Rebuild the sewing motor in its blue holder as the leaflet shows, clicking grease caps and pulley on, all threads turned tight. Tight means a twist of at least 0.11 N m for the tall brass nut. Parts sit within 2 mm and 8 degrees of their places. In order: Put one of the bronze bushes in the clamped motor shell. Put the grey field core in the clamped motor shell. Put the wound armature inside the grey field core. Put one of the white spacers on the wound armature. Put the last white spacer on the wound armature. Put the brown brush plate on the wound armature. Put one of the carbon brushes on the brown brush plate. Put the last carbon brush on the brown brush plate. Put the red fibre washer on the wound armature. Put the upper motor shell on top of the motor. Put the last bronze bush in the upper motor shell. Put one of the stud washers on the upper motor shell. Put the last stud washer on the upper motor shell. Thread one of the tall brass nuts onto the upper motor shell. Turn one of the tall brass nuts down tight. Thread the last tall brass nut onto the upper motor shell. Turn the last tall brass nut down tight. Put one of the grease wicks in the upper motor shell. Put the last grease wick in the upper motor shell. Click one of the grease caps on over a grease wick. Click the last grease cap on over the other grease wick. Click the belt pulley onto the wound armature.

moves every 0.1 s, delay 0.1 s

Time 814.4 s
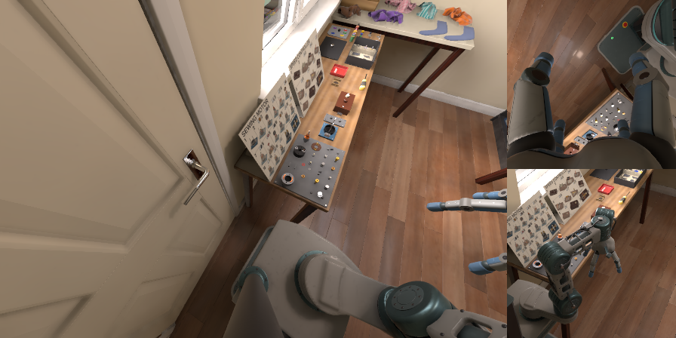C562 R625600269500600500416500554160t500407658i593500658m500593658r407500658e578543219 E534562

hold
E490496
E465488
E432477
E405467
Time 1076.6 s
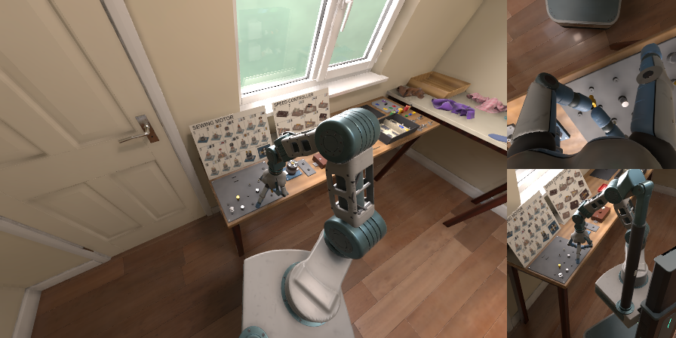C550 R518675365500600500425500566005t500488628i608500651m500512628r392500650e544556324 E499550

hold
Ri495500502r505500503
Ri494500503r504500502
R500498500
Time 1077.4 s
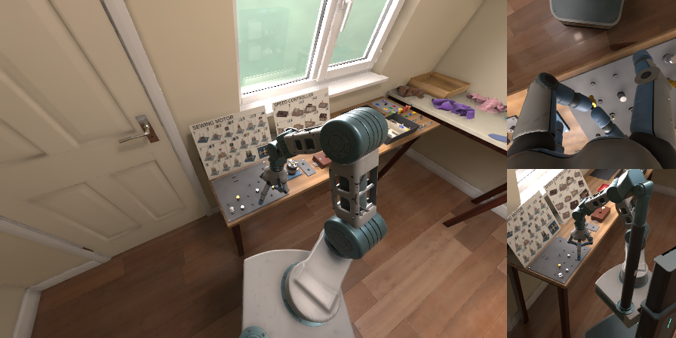C550 R519669366500600500420500560005t500488628i598500656m500512628r401500656e546554322 E499550

R519478522500467500500
R520483525501462500500
R521488526500460500500
R522490526500460500500
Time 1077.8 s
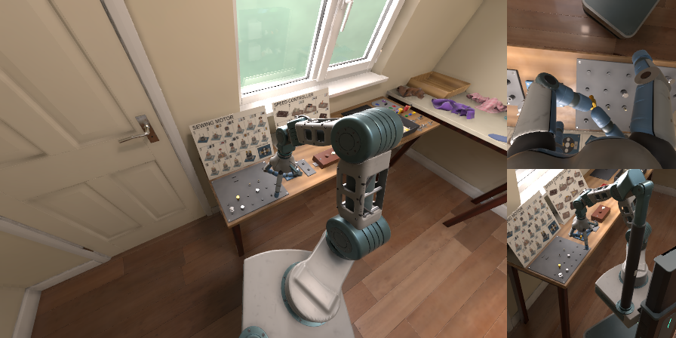C550 R527660376499600500401499513005t500488628i598500656m500512628r402500656e552553321 E499550

R522493526500459501500
R522495526501459501500
R522496526501459500500
R522497526500459500500
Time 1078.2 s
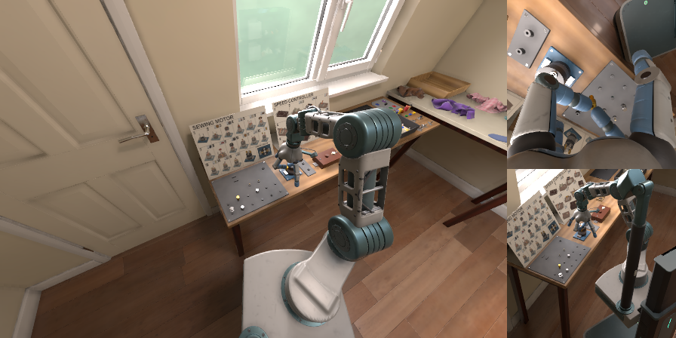C550 R537657388498600499415498448005t500488628i597500656m500512628r402500656e556557328 E499550

R522498526500459500500
R521499526500460500500
R520500524501463500500
R518501522501466501500
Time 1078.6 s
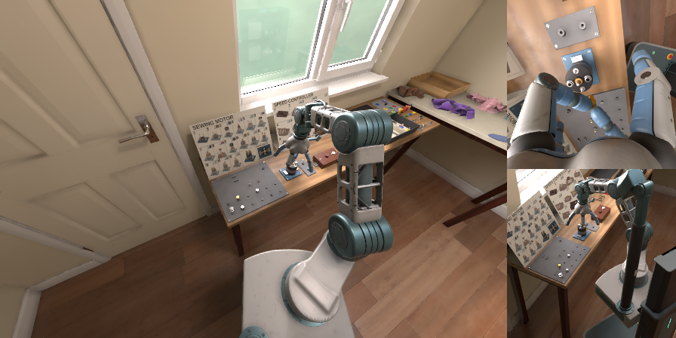C550 R545656398499600497452497412005t500488628i597500656m500512628r402500656e558561334 E499550

R515503518500472500500
R511505515500478500500e504514511
R507508510500485500500
R505508505501492500500
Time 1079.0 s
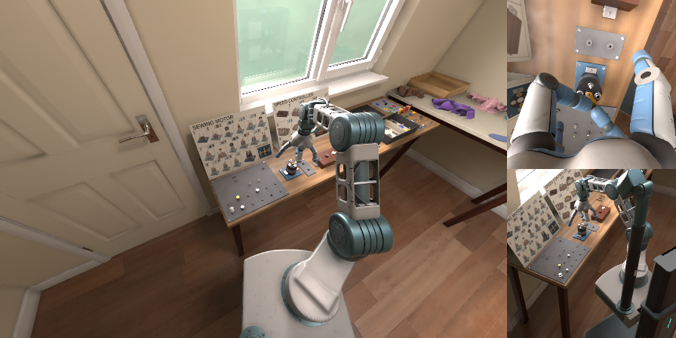C550 R551658406499600496491496400005t500488628i597500656m500512628r402500656e560567341 E499550

R502505502501497500500
hold
Rm500491491
hold
hold
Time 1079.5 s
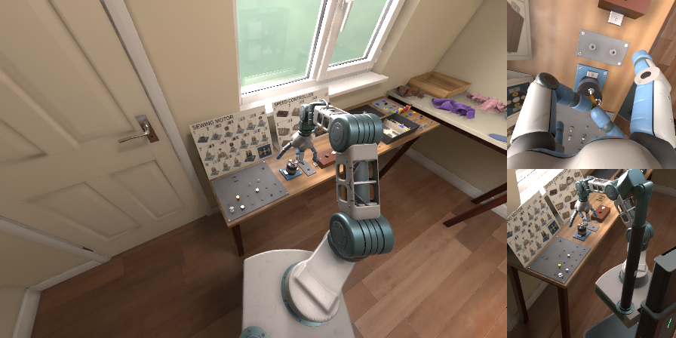C550 R552659406499600497494497400005t500488628i597500656m500512628r402500656e560568341 E499550

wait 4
R500501500
R500503500
R500505500
R500506500
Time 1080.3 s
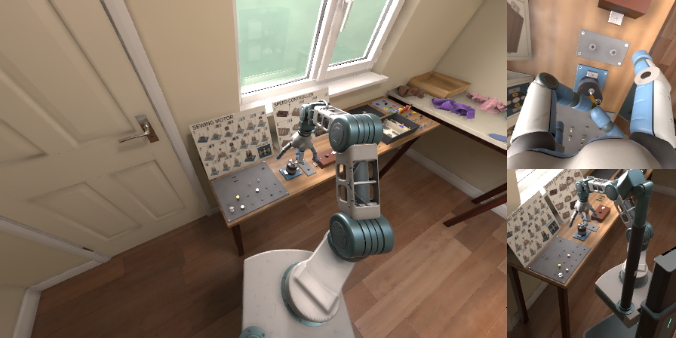C550 R552660406499600497494497400005t500488628i597500656m500512628r402500656e560568342 E499550

R500506500
R500505500
R500505500
R500504500
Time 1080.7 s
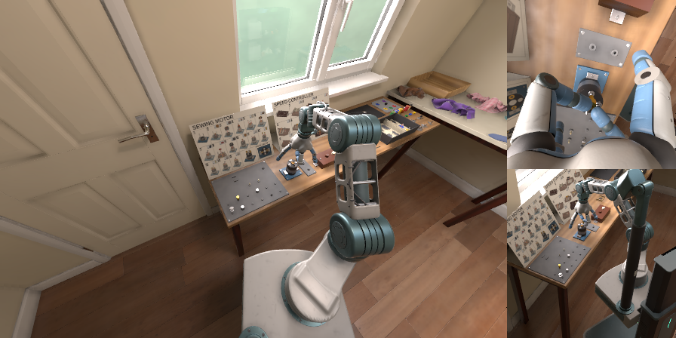C550 R552663406499600497494497400005t500488628i597500656m500512628r402500656e560569342 E499550

R500504500
hold
hold
R500500500500504500500
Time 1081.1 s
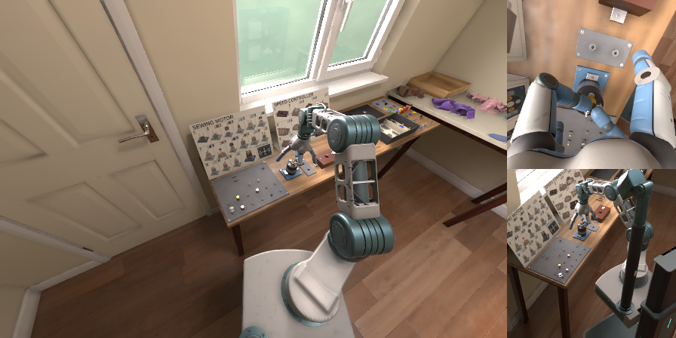C550 R552664406499600497494497400005t500488628i597500656m500512628r402500656e560570343 E499550

R500500500500509500500
R500500500500519500500
R500500500500529500500
R500500500500540500500
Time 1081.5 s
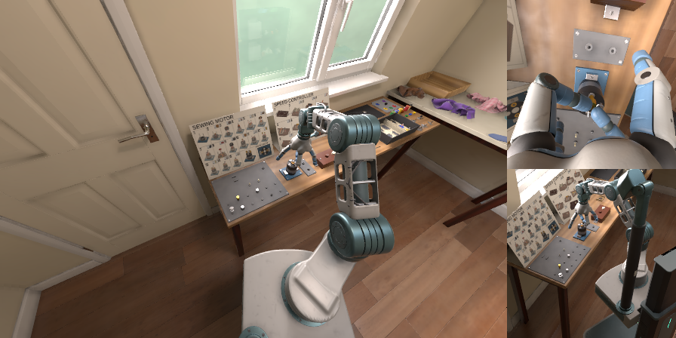C550 R552664406499600497479497402005t500488628i597500656m500512628r402500656e560569343 E499550

R500500500500549500500
R500500500499553500500
R500500500499553500500t500504497m500491490
R500500500500553500500
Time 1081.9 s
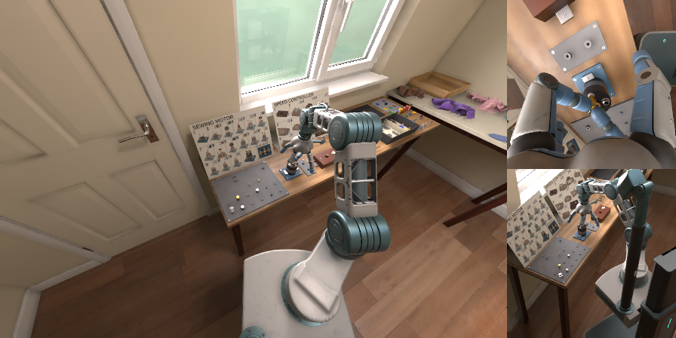C550 R552664406497600499422497437005t500488628i597500656m500512628r402500656e560567343 E499550

R500500500500553500500
R500500500499553500500e500498498
R500500500499554500500
R500500500500554500500
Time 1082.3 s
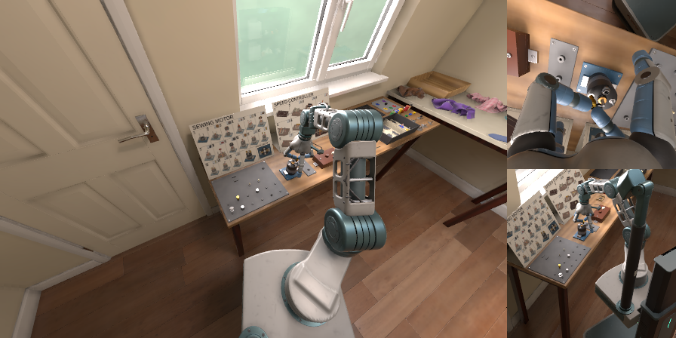C550 R552664406497600501401497510005t500488628i597500656m500512628r402500656e560565342 E499550

R500500500500553500500
R500500500500553500500
R500500500500553500500
R500500500500554500500
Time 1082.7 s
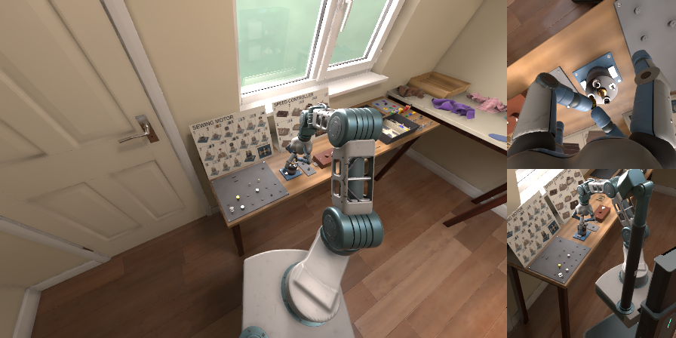C550 R552664406499600503446497584005t500488628i597500656m500512628r402500656e557563342 E499550

R500500500500554500500
R500500500500553500500
R500500500500553500500
R500500500500553500500e497500502
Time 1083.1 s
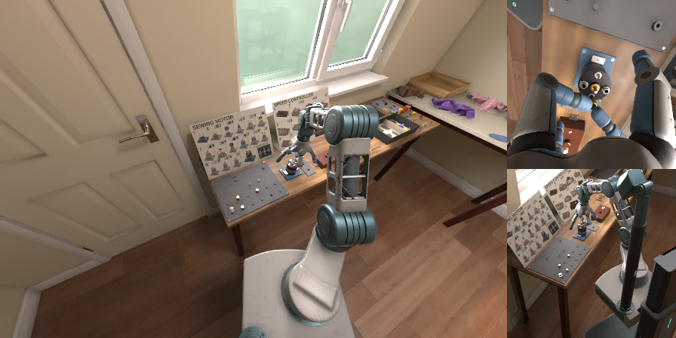C550 R552664406502600503522497598005t500488628i597500656m500512628r402500656e554562343 E499550

R500500500500554500500
R500500500500554500500
R500500500500553500500
R500500500500553500500
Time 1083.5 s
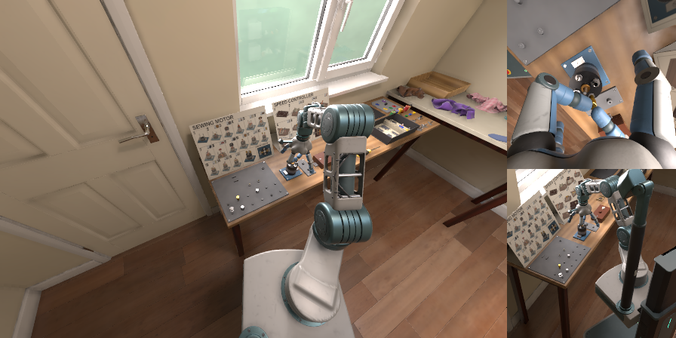C550 R552664406503600501580497560005t500488628i597500656m500512628r402500656e553562344 E499550

R500500500500553500500
R500500501500554500500
R500500501500554500500
R500500501500553499500
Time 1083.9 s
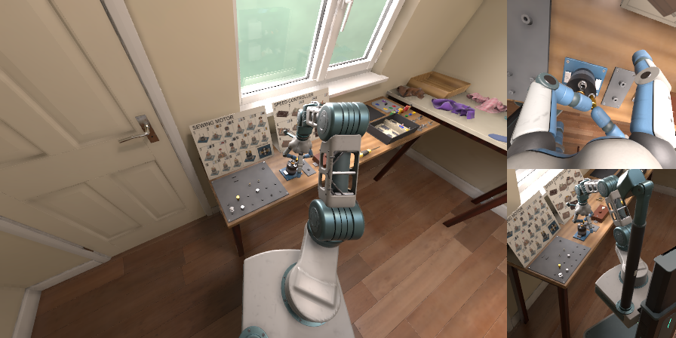C550 R552664406503600499599497486005t500488628i597500656m500512628r402500656e551562345 E499550

R500500501500553499500
R500499501501553499500e499500501
R500499501500552500500
R500499500500543500500
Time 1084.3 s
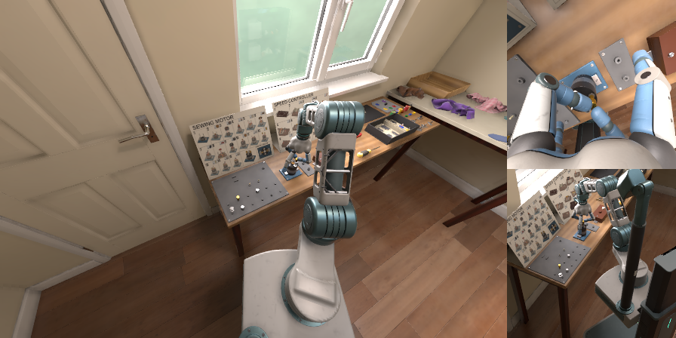C550 R552664406502600497560497420005t500488628i597500656m500512628r402500656e549562346 E499550

R500499500500532500500
R500499500500517500500
hold
hold
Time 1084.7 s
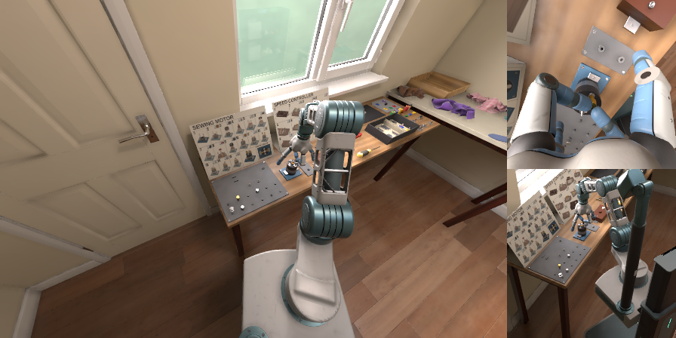C550 R552664406500600497515497401005t500488628i597500656m500512628r402500656e549562347 E499550

R500500500500501500500t500503498m500492492
Rt500501499m500497497
Rt500499500m500501500
Rt500496500m500504500
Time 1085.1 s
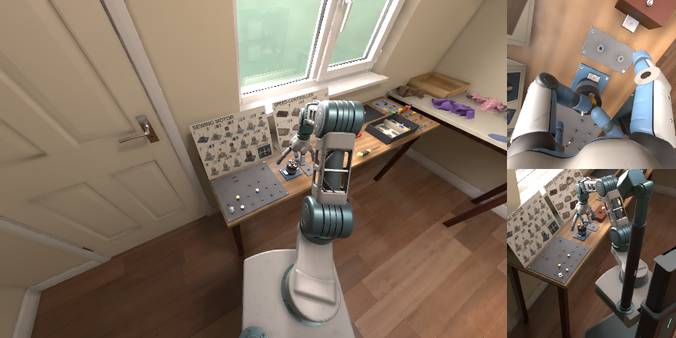C550 R552664406500600497513497401005t500488628i597500656m500512628r402500656e549562347 E499550

hold
R500500500t500497500i509500495r491500495
Ri515500491r485500491
Ri515500491r485500491
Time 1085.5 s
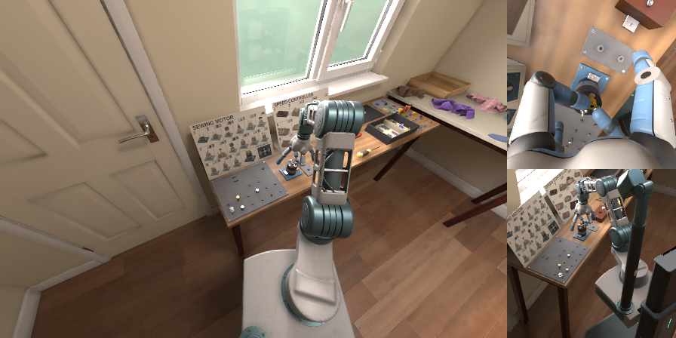C550 R552664406500600497514497401013t500484628i599500655m500516628r401500655e549562347 E499550

R500500500500498500500i514500491r486500490
R500500500502488500500i510500493r488500491
R500500500503476500500i510500492r490500492
R501499499503462500500
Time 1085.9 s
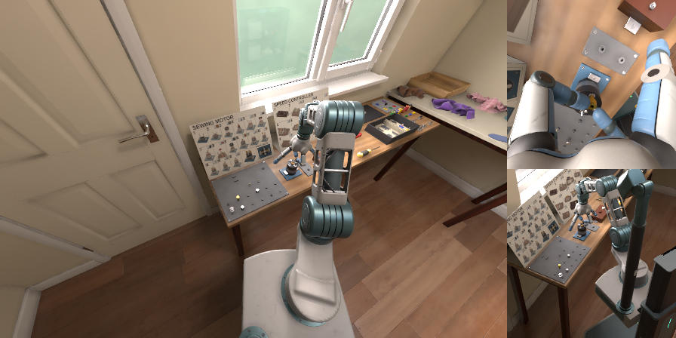C550 R552664406500600498521498402013t500484628i617500644m500516628r383500644e549562346 E499550

R500499500501452500500
R500500500500447500500i502500498
R500501500500446500500r499500499
R501500500500446500500
